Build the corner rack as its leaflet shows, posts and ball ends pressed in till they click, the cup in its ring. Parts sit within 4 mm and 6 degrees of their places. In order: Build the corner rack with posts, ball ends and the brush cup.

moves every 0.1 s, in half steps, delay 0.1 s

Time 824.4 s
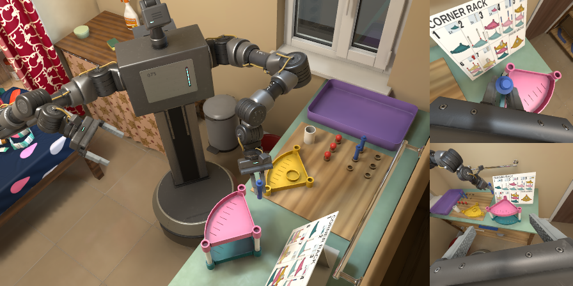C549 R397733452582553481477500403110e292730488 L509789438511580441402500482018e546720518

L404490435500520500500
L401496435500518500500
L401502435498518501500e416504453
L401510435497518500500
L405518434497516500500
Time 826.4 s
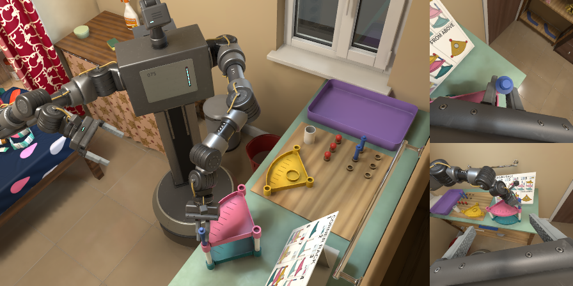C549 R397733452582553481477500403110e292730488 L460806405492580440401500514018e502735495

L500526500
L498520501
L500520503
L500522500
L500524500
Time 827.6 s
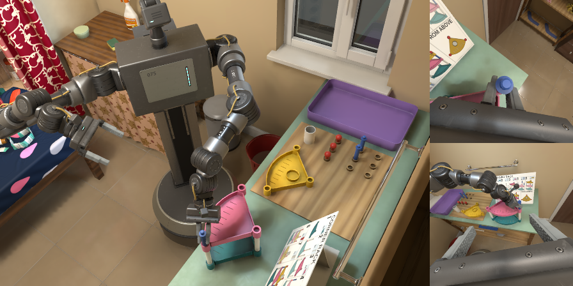C549 R397733452582553481477500403110e292730488 L460810405492579440401500514018e501738494

hold
hold
hold
hold
hold
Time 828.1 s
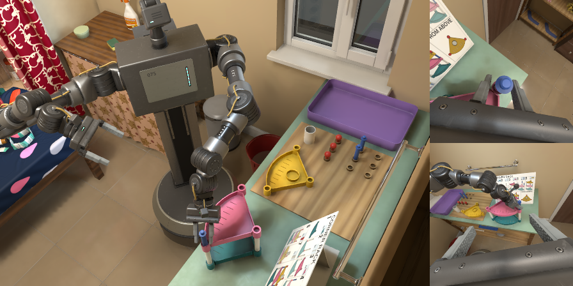C549 R397733452582553481477500403110e292730488 L460810405492580440401500514040e501738494

L502480503
L502456510
L507434524500498500500
L514426541500494500500
L534432559500490500500
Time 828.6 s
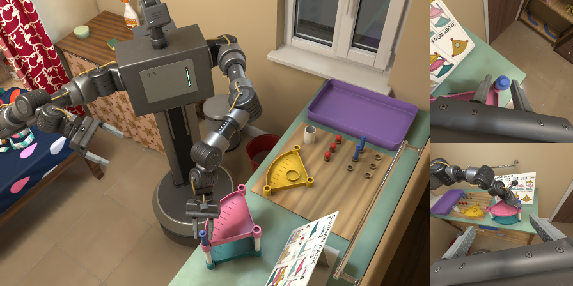C549 R397733452582553481477500403110e292730488 L461802407492580440401500513040e504733495

L554444574500488500500e578446531
L572462579500486500500
L584474578500484500500
L589486575503484500500
L592492572503482500500
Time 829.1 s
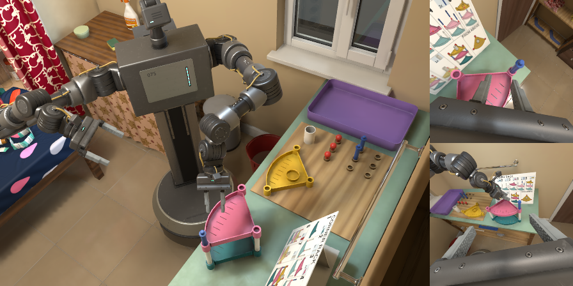C549 R397733452582553481477500403110e292730488 L475789425499579439400500502040e523721503

L595498570502480499500
L598502571502478499500
L598506571502478499500e567490551
L597510566500478500500e561486553
L597512566500478500500e556478556
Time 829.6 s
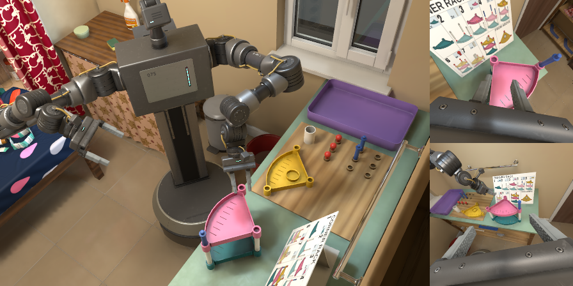C549 R397733452582553481477500403110e292730488 L499788443509579440401500485040e543719515

L597512566503476500500e554482557
L597512566503476500500e553494558
L597514566502476499500e548492559
L597516566502476499500e545488561
L596516565500476500500e547498564
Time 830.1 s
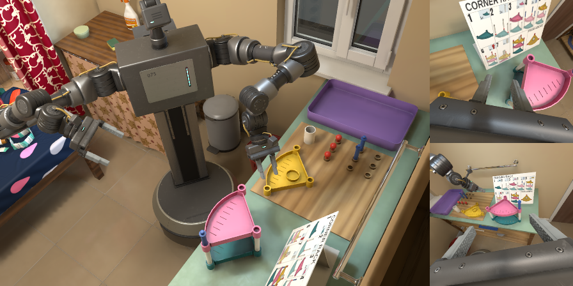C549 R397733452582553481477500403110e292730488 L524791460521580443406500465040e557716530

L596518565500474500500e547510564
L596520565502474499500e547516567
L596520565502476499500e544520570
L597522566502476499500e543524575
L596520565500476500500e538528576
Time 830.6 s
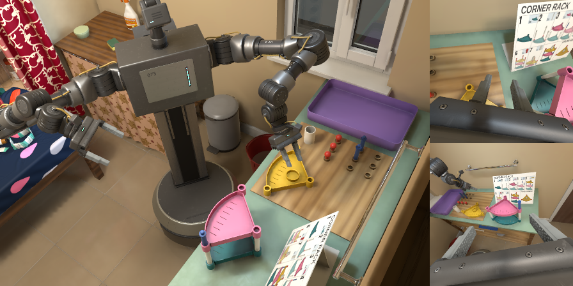C549 R397733452582553481477500403110e292730488 L549796477533580450416500445040e569718548

L596522565500474500500e535530578
L593524564500476500500e530530579
L595526566500476500500
L595526566500478500500
L593528567500478500500
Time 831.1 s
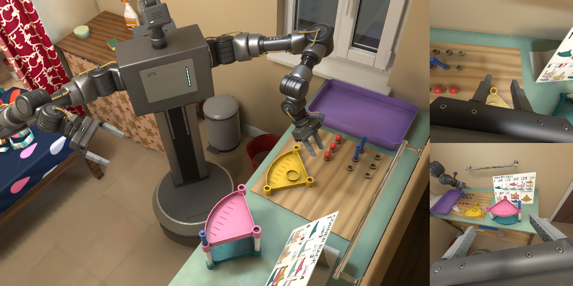C549 R397733452582553481477500403110e292730488 L574802494543580458430500429040e578726569

L592528565502478499500
L593530564502480499500
L590532562500482500500
L591536564500482500500
L588540563500482500500
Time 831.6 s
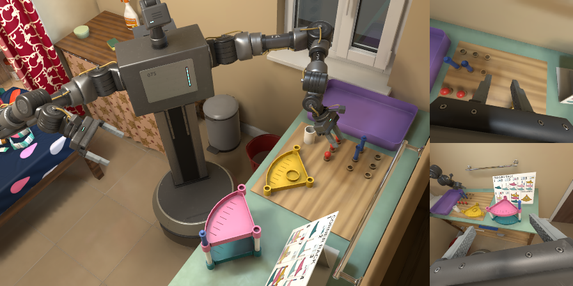C549 R397733452582553481477500403110e292730488 L598810510549580467444500417040e581736589

L587546561499484498500
L583556557499486498500
L576562549500486500500
L554562533500490500500
L534558518500494500500
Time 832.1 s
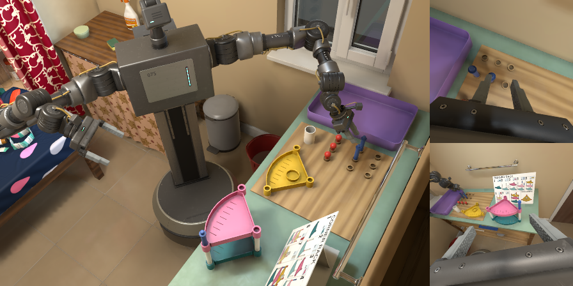C549 R397733452582553481477500403110e292730488 L620823525553580474457500410040e581742601

L515544504
L504526499
L499512498499500498500
hold
hold
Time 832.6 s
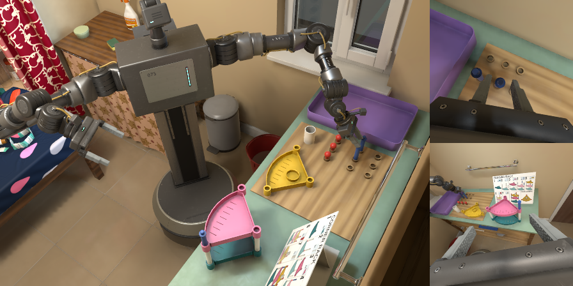C549 R397733452582553481477500403110e292730488 L625833528554580476459500409040e581744599

hold
L502516499
L505534497
Re500500500 L508552497e501518473
L509562496501498502500e500524466
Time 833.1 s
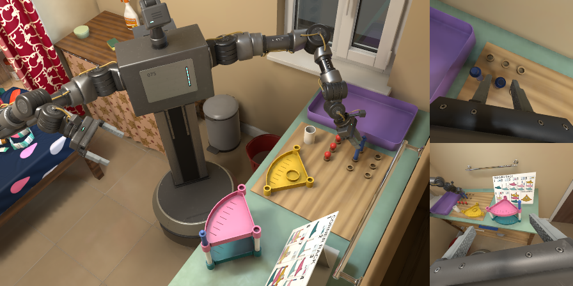C549 R397733452582553481477500403110e292730488 L625836527555580475459500409040e581745597

L508562497
L505552497
L503534498
L502522499
hold
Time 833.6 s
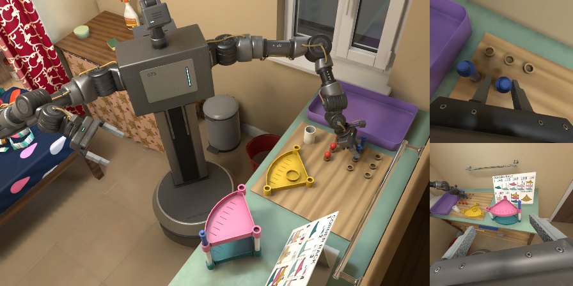C549 R397733452582553481477500403110e292730488 L627850526554581477460500408040e581750589

hold
L501500502
L501500502500500500460
hold
hold
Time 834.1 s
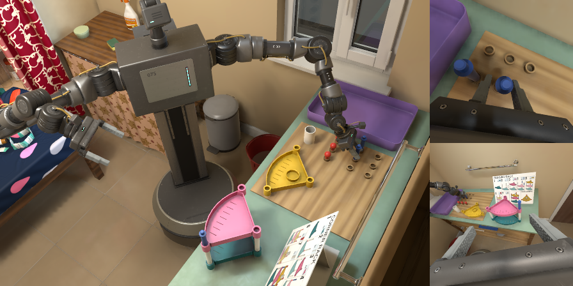C549 R397733452582553481477500403110e292730488 L627851526554581476460500408039e581750588

hold
hold
hold
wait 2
L500478500
L499456498
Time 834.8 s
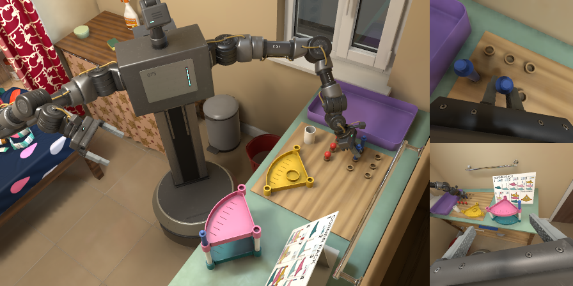C549 R397733452582553481477500403110e292730488 L627851526554581476460500408018e581750588

L490432492500504500500
L479418480500506500500
L463414465500510500500
L447418449500512500500
L435428438500514500500
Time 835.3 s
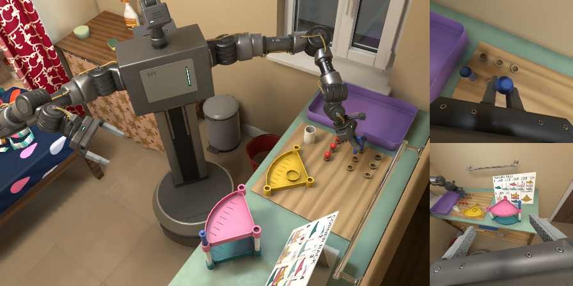C549 R397733452582553481477500403110e292730488 L621832521553581473455500411018e581745595

L431436433500516500500
L426442429500518500500e500474454
L422446427500518500500e501476446
L421448426500520500500e500478441
L420454427503520500500e494478436
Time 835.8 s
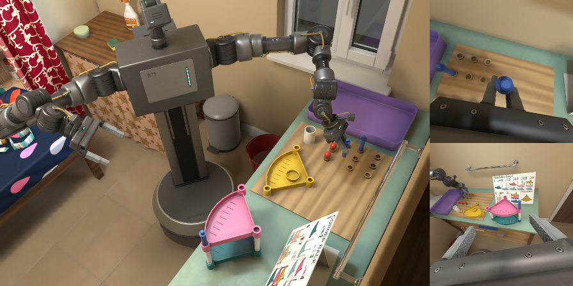C549 R397733452582553481477500403110e292730488 L603816504549580465442499418018e582740587

L421456426501522502500e494470431
L420458427500522500500e490474434
L419460425500522500500e486476431
L419462425500522500500e484476431
L417462423500524500500e480474429
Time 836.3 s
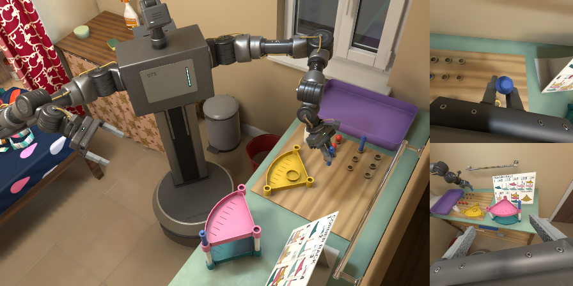C549 R397733452582553481477500403110e292730488 L582805485541580457427500431018e579734570

L416464425500524500500e478474433
L417466423500524500500e474476431
L417468423500524500500e470474433
L416470425498524501500
L415470423498524501500
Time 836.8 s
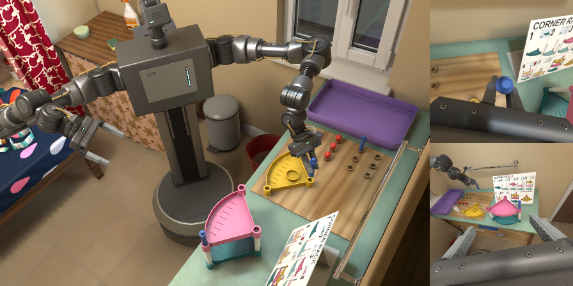C549 R397733452582553481477500403110e292730488 L561797465531580449414500448018e573727551

L416474425500522500500
L416476425500522500500
L413478424500522500500
L416480425500520500500
L415484423498520501500e441484434
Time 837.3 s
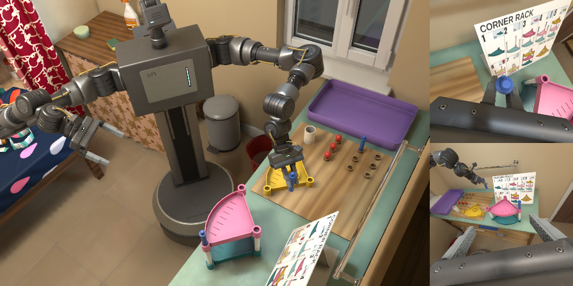C549 R397733452582553481477500403110e292730488 L539790445520581444406500466018e562723534

L416490425498518501500e441492436
L415496423500518500500e435500435
L416508425500516500500e432508438
L419530430498516501500
L429546437497514500500
